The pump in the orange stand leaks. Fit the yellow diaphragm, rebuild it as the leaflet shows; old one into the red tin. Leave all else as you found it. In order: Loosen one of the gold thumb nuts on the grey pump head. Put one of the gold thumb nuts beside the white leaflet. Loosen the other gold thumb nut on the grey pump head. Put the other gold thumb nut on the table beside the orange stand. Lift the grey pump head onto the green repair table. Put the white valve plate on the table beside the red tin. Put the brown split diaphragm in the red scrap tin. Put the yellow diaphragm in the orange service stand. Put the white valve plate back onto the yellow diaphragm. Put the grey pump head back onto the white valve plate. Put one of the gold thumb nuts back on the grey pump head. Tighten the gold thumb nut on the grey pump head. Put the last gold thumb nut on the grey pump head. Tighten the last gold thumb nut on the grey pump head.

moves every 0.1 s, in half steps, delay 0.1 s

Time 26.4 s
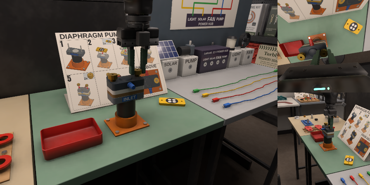C524 R498544386500600500586500550025e556452320

R504498498501392498500
R504498498500390500500
R506498499500390500500
R506498499501392498500
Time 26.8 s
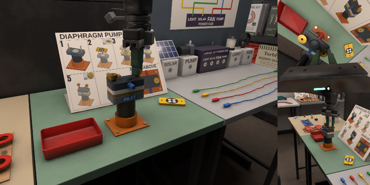C524 R498544385499600500521500598025e556452320

R504498501501392498500
R504498501501390498500
R504498501501390498500
R504498501500392500500
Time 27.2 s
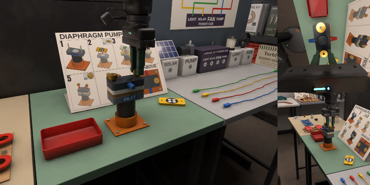C524 R498544385500600500442500581025e556452320

R504498501500392500500
R504498501501390498500
R504498501502390501500
R504498501500392500500
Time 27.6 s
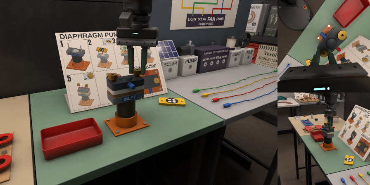C524 R498544385500600500401500511025e556452320

R504498501500392500500
R504498501502398501511
R502498501500436500500
R502498501500478500500
